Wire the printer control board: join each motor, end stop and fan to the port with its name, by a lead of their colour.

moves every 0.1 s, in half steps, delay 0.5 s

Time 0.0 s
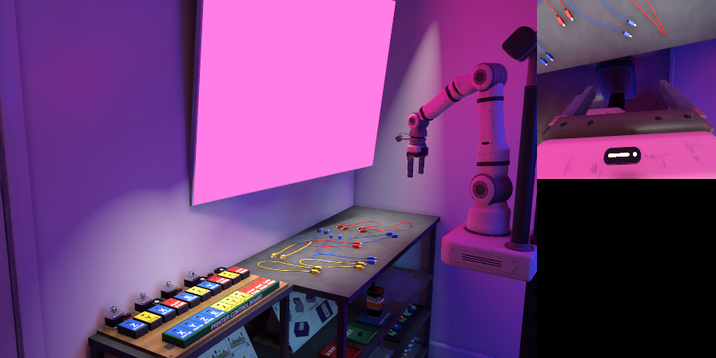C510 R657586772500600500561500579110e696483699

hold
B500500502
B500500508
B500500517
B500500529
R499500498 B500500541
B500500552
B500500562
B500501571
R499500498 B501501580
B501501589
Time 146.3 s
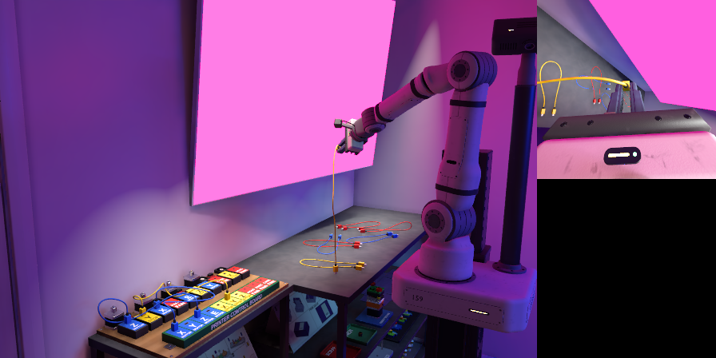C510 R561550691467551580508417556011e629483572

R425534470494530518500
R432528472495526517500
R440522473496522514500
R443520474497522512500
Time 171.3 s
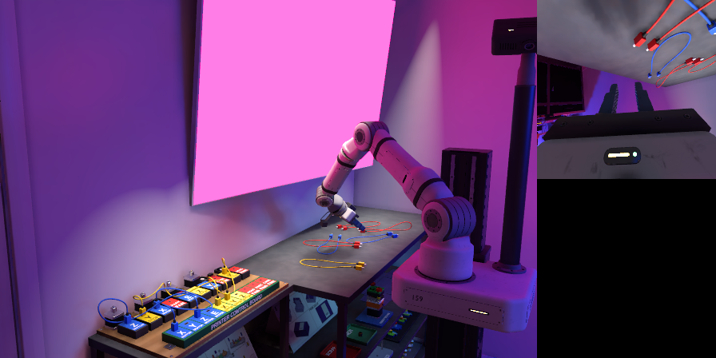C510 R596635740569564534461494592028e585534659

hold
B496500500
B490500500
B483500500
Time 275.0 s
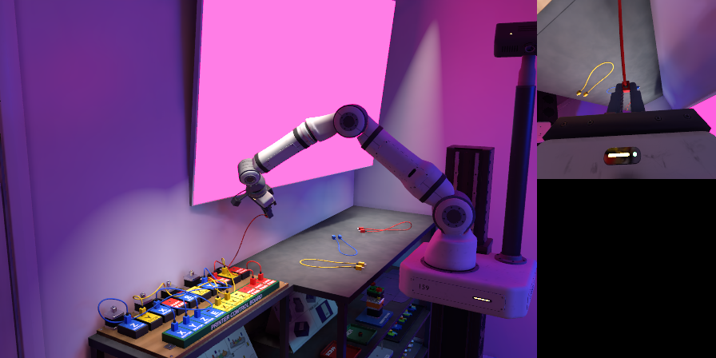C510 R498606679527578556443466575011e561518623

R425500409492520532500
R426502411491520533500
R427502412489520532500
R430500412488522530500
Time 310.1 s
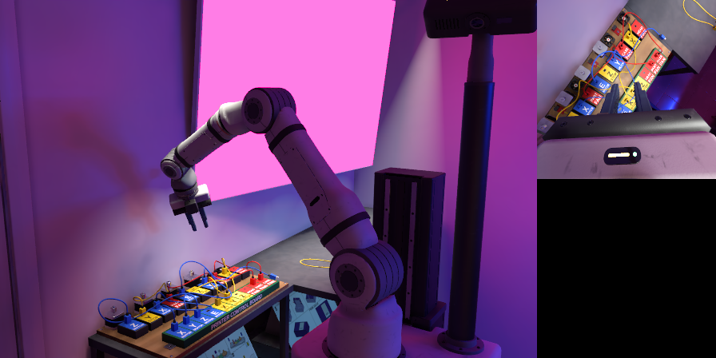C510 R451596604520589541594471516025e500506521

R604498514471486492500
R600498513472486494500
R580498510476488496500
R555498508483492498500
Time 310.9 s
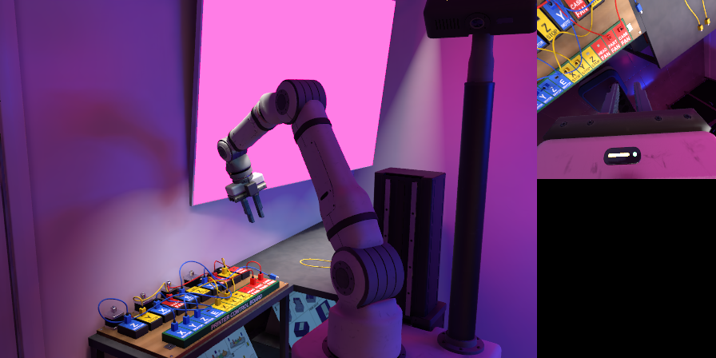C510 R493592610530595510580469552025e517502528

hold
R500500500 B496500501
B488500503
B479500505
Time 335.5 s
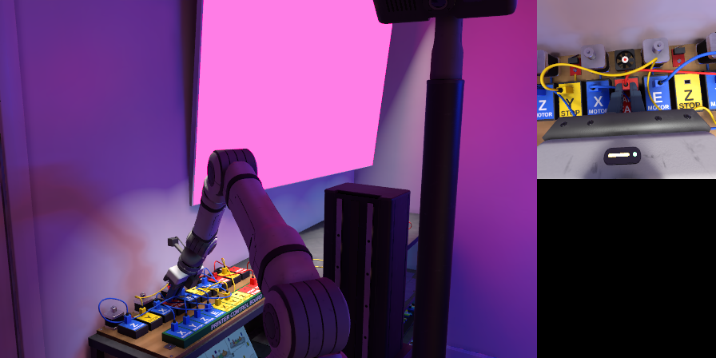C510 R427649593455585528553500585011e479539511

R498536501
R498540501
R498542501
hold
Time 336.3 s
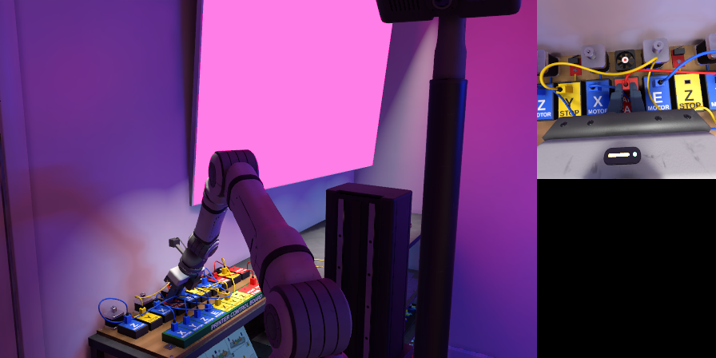C510 R427650593453583529552500585011e479540511

hold
hold
R499498498
hold
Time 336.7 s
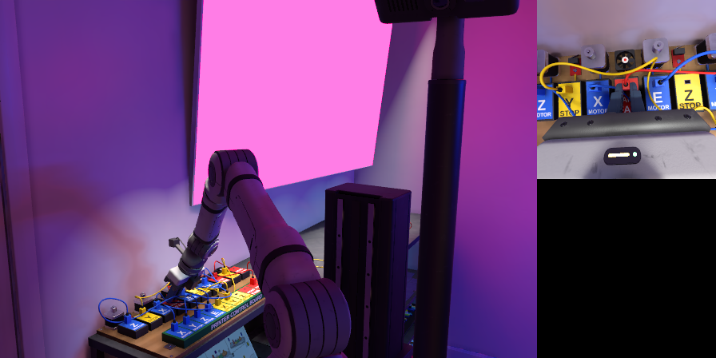C510 R427650593454584528552500585011e480540511

hold
R499496498500500500514
hold
hold
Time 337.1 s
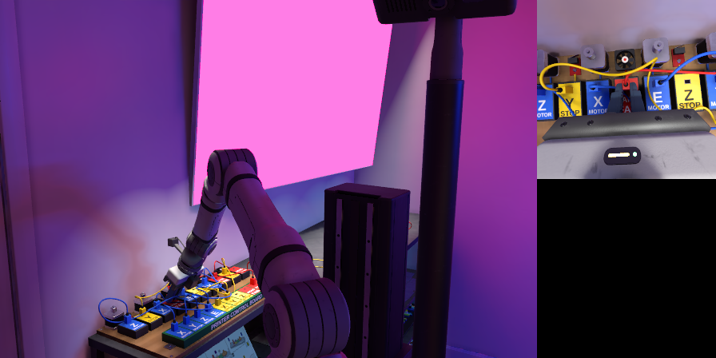C510 R427650593455585528553500585011e479539511

hold
hold
hold
hold
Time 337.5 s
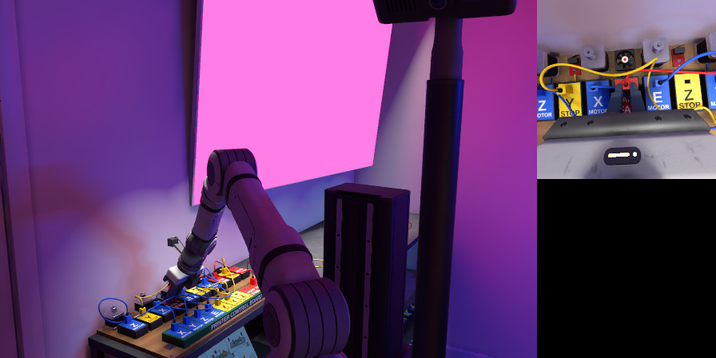C510 R427649593456585528553500585016e479539511

hold
R501502502
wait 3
R512474493
R524446486
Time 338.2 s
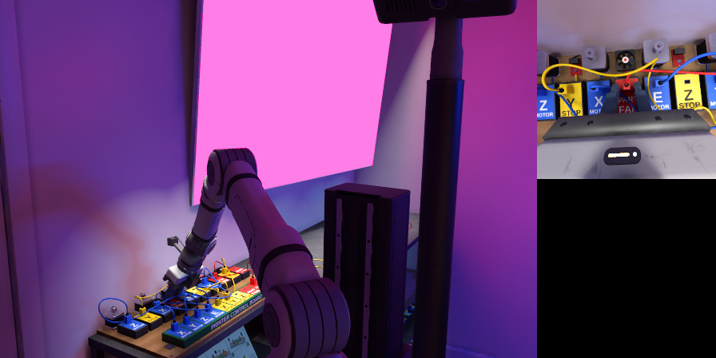C510 R427649593455585528553500585025e479539511

R535420480496498498500
R539408479492496496500
R538408480487492487500
R539414482483490478500
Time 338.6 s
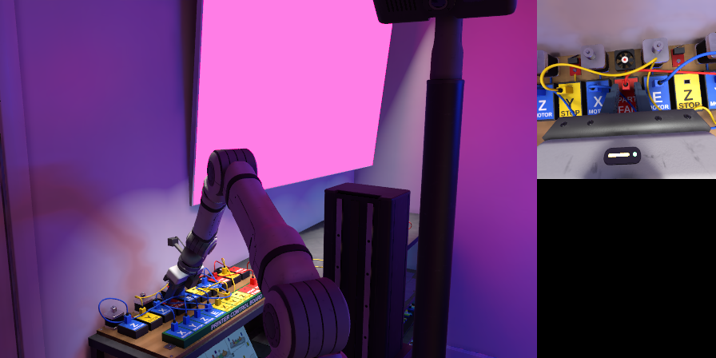C510 R427649593455585528553500585025e479539511

R546426481482492471500
R555436479483494465500
R562448479484496464500
R565458476487498462500
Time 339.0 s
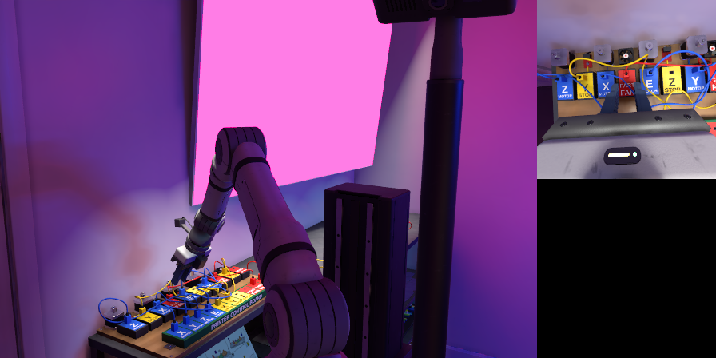C510 R435629589458588522550502587025e485524503

R571468474489498460500
R574474471487498462500
R580480472487498462500
R584486471487498462500
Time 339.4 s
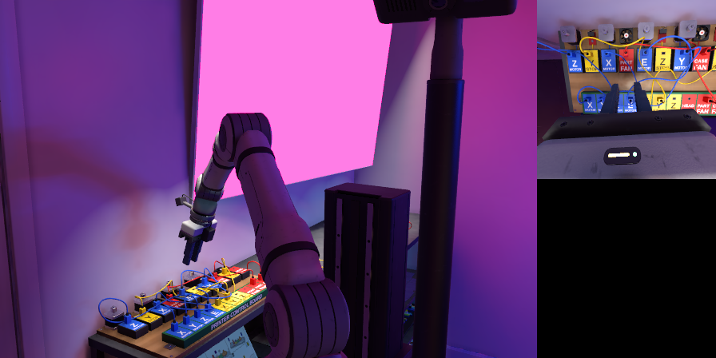C510 R445616585475596510547503588025e487519500

R591492466484498461500
R594496464483500463500
R594500464481500464500
R589500467483498465500
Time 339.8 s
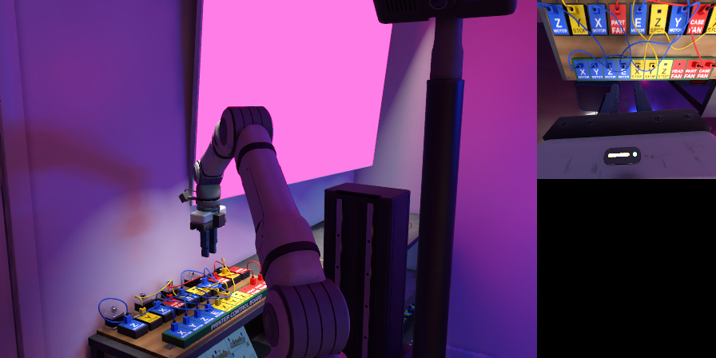C510 R460610579502600501545498589025e488516497

R573500473485498471500
R552498479488500479500
R527500489
R507500497
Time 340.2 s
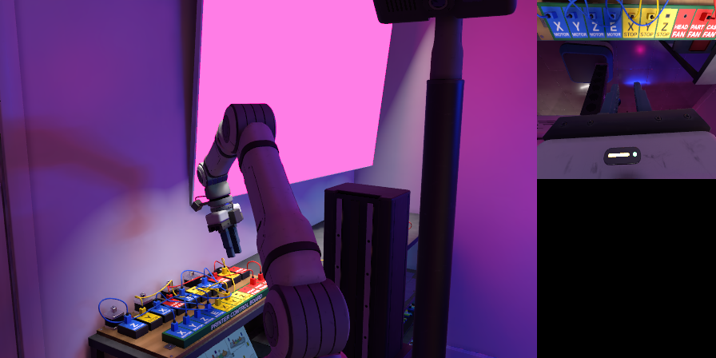C510 R479608572529595490544496590025e489515496

R502500499
hold
hold
B498500500
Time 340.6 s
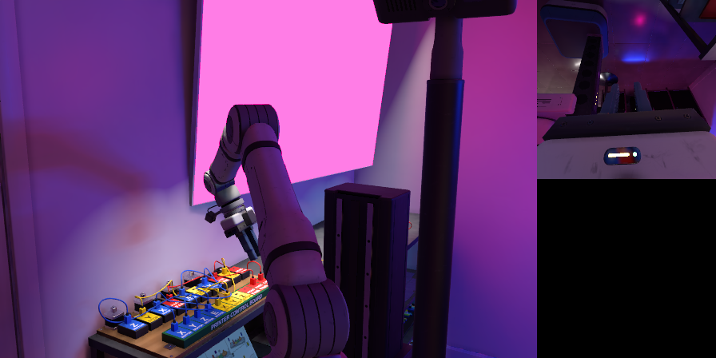C510 R493608566545587481542497591025e491515497

B495500500
B491500500
B488500500
B484500501
B481500501
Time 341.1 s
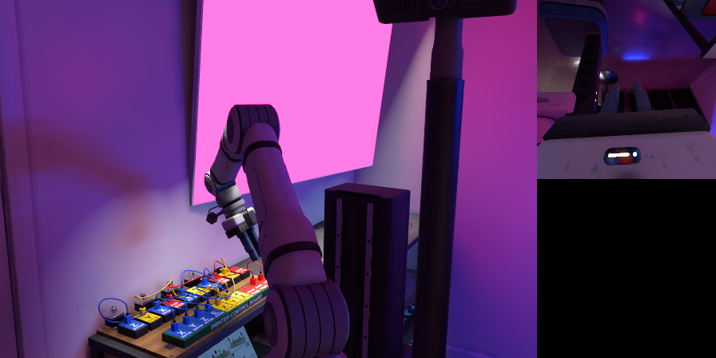C510 R493608566546587481542497591025e491515498

B477500501
B474500502
B471500502
B467500502
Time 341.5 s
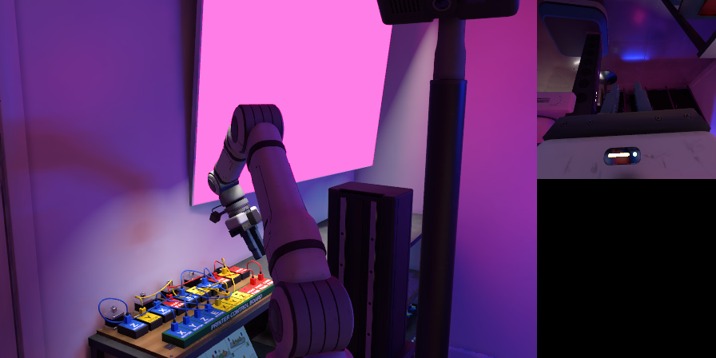C510 R496608570546587481542497591025e493515500

B464500503
B462500503
B460500504
B458499504
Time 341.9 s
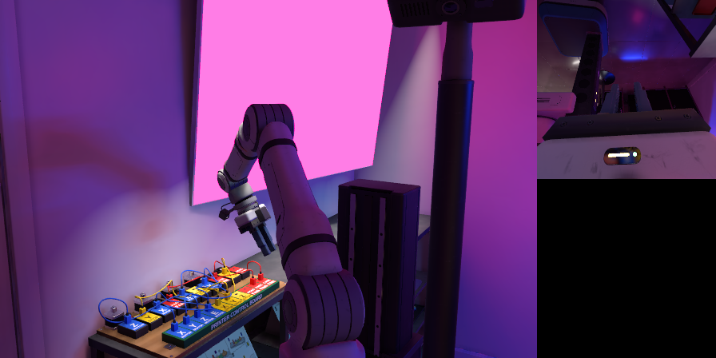C510 R502608578546587481542497591025e499515508

B456499505
B454499504
B453499503
B452499502
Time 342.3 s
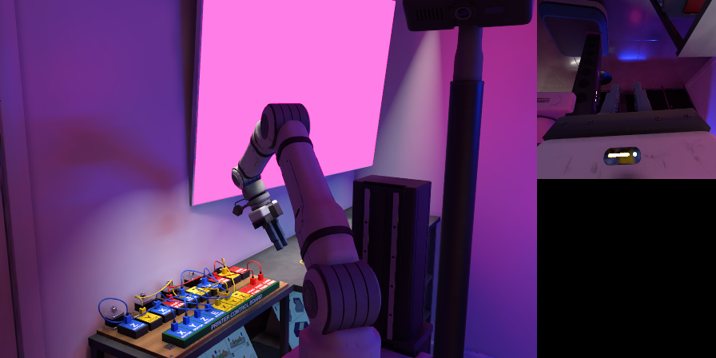C510 R511608591546587481542497591025e508515520

B450498501
B450498500
B450498499
B450498497
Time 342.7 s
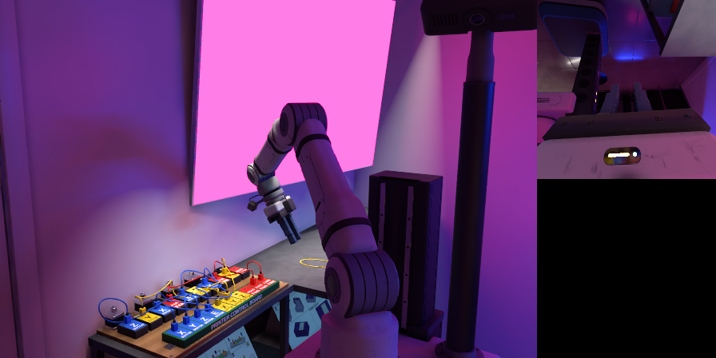C510 R522608606546587481542497591025e519515535

B450498497
B450498496
B451498496
B452498496
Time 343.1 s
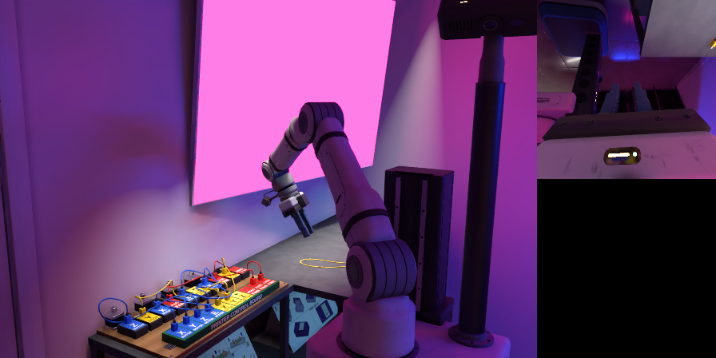C510 R533608623546587482541498591025e531515552

B454498495
B455498494
B457498493
B459499492
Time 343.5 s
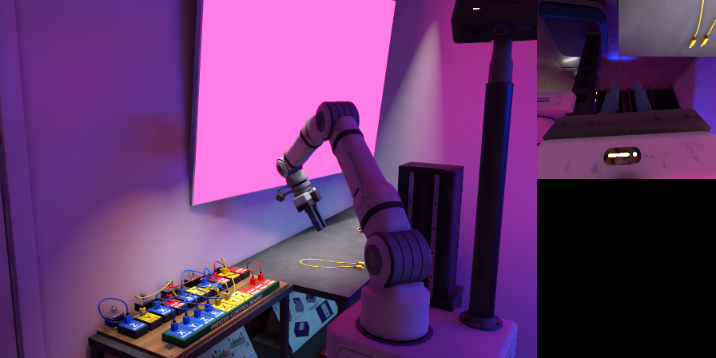C510 R545608640546587482540497592025e543515569

B462499492
B464499492
B467499493
B470499493
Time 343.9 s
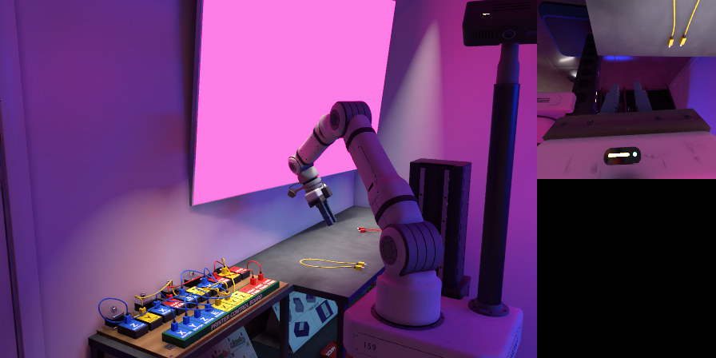C510 R555608656546587483539497592025e554515585

B473499493
B476499493
B479500494
B482500494
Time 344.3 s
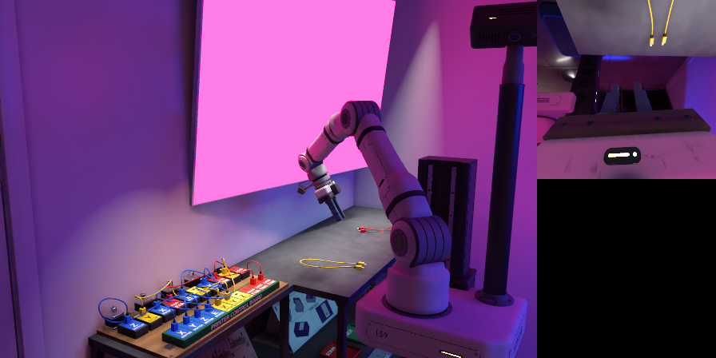C510 R564608669546587483539497592025e564515599

B486500494
B490500494
B494500494
B497500494
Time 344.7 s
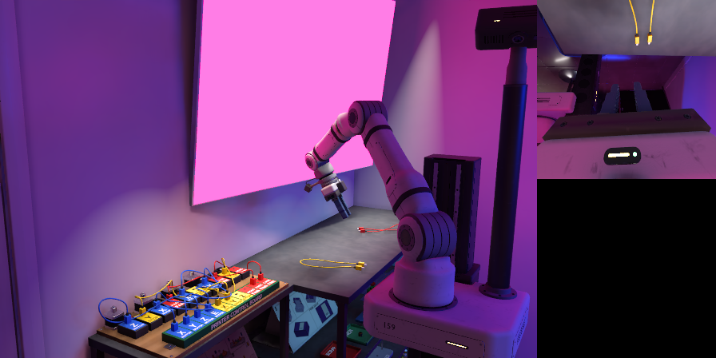C510 R571608679546587483539497592025e570515609

hold
hold
hold
hold
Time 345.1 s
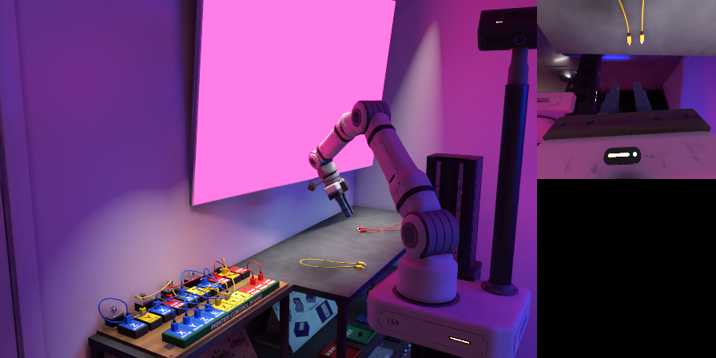C510 R574608683546587483539497592025e574515614

hold
R501520502495500494500 B500500500
R502542503490498485500
R503568507486496476500
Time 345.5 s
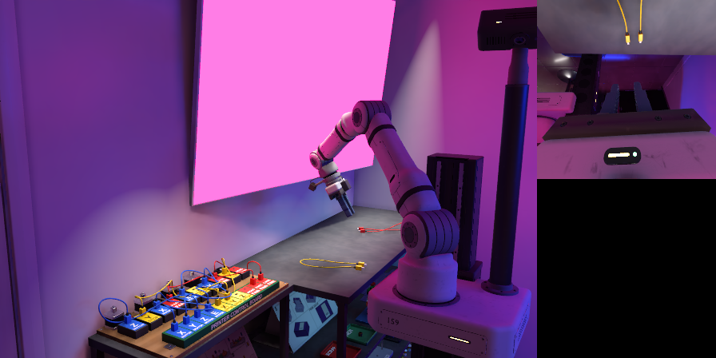C510 R575608684546587482540497592025e575515615

R506580508485496471500
R506586508485498468500
R505584509486498470500
R505570506488496476500
R504556505493496482500
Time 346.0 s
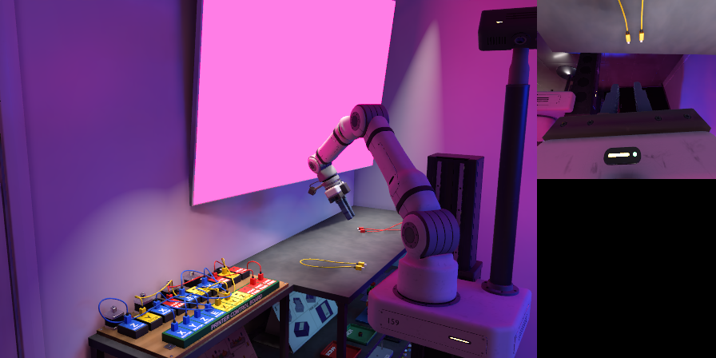C510 R575612684551584480539499592025e573519618

R504562505496498483500
R502576506495498481500
R501572504497498487500
R501552502
